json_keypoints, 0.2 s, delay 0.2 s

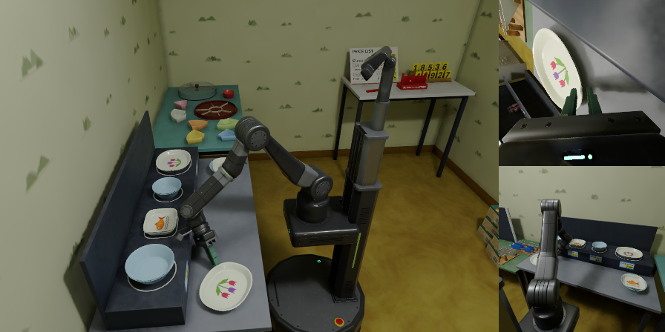R 505 276 40, -35 53 -77, 43 -64 -63, 18. Base. Camera 439 1198 1055, -7 -84 -54, -100 8 -1
{"arm": {"points": [546.7, 212.5, 132.4, 496.7, 288.3, 51.6, 513.2, 263.8, 27.5]}, "base": [0.0, 0.0, 0.000]}

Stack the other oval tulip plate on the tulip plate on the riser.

{"arm": {"points": [539.6, 223.2, 117.9, 489.7, 299.1, 37.1, 506.1, 274.6, 13.0]}, "base": [0.0, -0.2, 0.000]}
